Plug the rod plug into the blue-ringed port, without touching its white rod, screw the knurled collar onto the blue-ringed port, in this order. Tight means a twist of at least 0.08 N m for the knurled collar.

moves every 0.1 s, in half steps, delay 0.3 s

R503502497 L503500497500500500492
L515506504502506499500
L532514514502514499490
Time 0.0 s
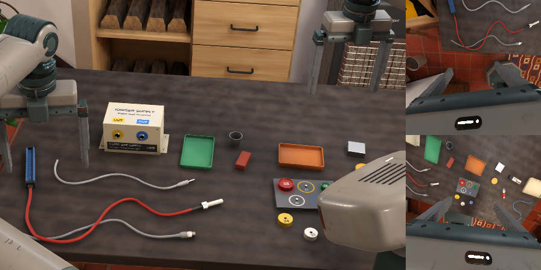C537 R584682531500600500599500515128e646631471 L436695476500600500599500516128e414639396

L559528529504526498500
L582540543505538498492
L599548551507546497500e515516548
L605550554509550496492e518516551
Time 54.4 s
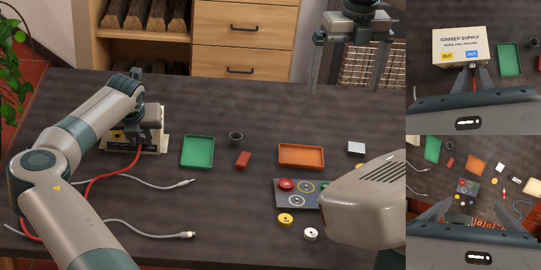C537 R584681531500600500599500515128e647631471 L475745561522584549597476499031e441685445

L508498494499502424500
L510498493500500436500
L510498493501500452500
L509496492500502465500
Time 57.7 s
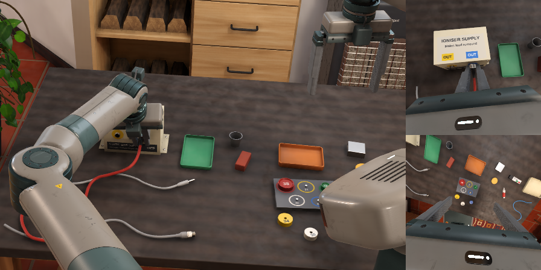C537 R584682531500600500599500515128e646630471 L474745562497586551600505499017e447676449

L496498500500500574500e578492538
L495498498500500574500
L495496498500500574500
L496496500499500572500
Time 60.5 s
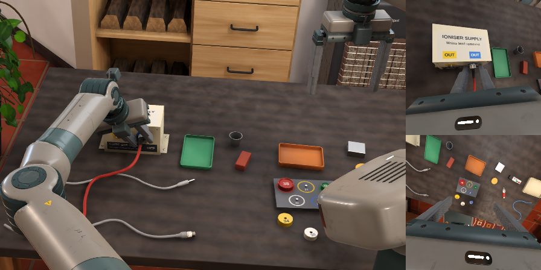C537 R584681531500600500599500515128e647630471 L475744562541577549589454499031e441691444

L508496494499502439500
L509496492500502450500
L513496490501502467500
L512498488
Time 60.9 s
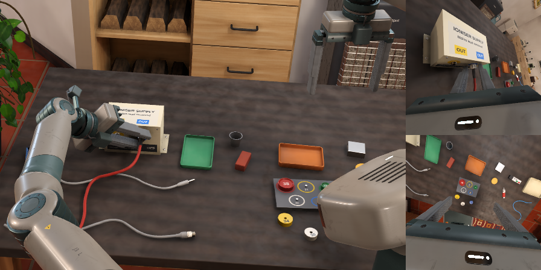C537 R584681531500600500599500515128e647630471 L475743562569554549562422498031e444701444

hold
hold
R503502497
L506498489498498501469
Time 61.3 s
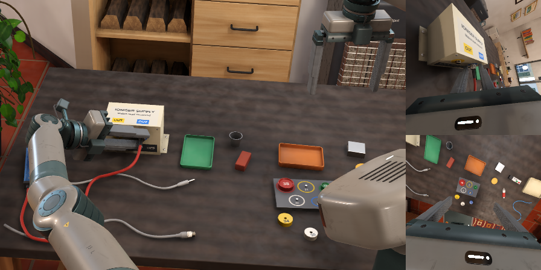C537 R584681531500600500599500515128e647630471 L476743562579539548546411498031e453704450

hold
hold
hold
hold
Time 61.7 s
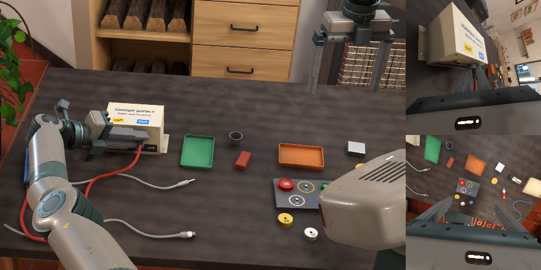C537 R584682531500600500599500515128e647630471 L476743562578540548546411498017e453704450

L505496491501500506500
L503498492501498517500
L503500492501498528500
L501502493503498542500e449480474
L499502494503498556500
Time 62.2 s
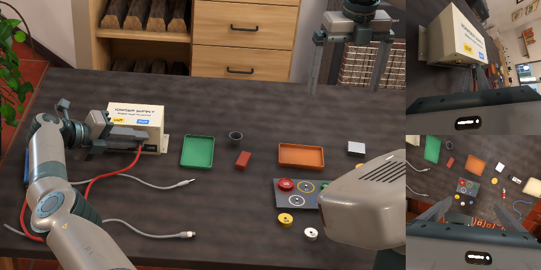C537 R584681531500600500599500515128e647630471 L476743562578541548548412498017e453704449

L498504495502498569500
L498504495502500574500
L498504496501500576500
L498504496501500576500
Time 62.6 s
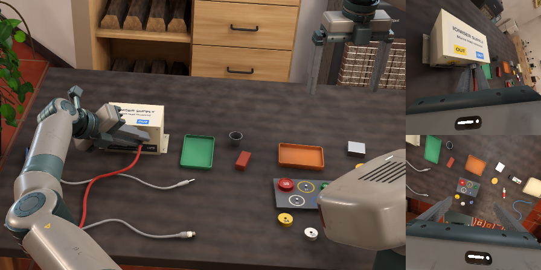C537 R584681531500600500599500515128e647630471 L475744562562561550571429498017e443701444

L498504496500500574500e517434519
L498502496500502574500
L498502496498502575500
L498502496499500577500
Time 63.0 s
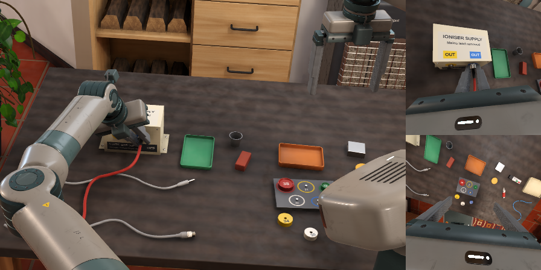C537 R584681531500600500599500515128e647630471 L474744562526582551596471499018e441688444

L498502496499500577500
L497500497501500576500
L497500497499500577500
L498498496499500577500e582498538
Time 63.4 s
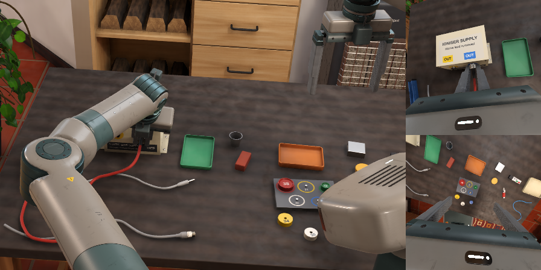C537 R584681531500600500599500515128e646631471 L473744562485585551598518499018e449676450

L498496496499500577500
L500494496501500576500
L500496496500500565500
L500498496499498553500
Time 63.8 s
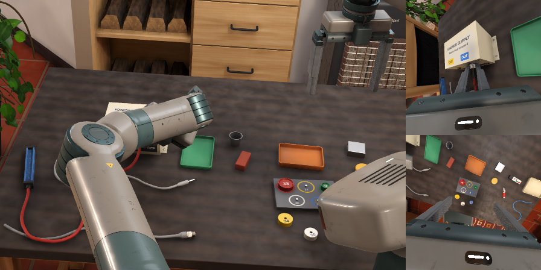C537 R584681531500600500599500515128e646630471 L472744562444564552575566499018e468673460

L500500496498498531500
hold
L500502496500500504500
hold
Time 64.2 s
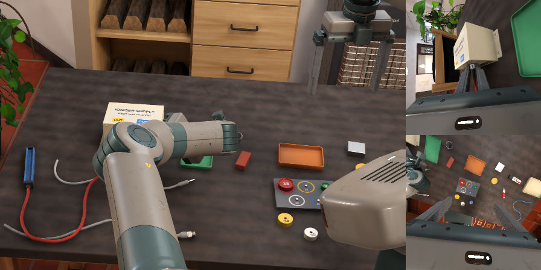C537 R584682531500600500599500515128e646630471 L472743562426543552550587500018e479677464

hold
L500502496498498501519
hold
hold
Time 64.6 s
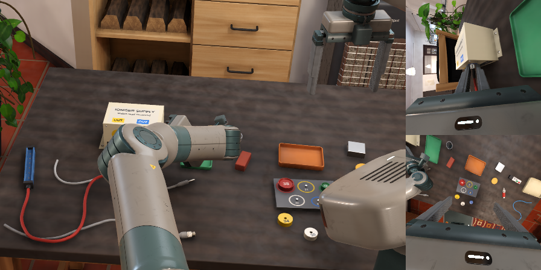C537 R584682531500600500599500515128e646630471 L472743562425540553547588500017e481679464

hold
hold
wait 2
L502500499
hold
